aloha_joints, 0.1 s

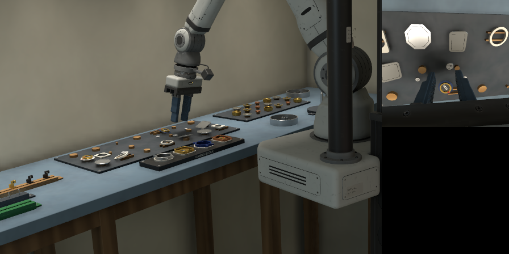R joints -22 25 119 14 28 -7, 503 204 52, 10 16 -98, -29 95 13, 33. Torso joints 486. Camera -1034 1130 454, 82 -52 -23, -54 -84 -6
[-0.380, 0.433, 2.075, 0.247, 0.487, -0.121, 0.30, 0.486]

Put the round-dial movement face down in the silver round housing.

[-0.356, 0.509, 1.983, 0.320, 0.476, -0.477, 0.30, 0.486]
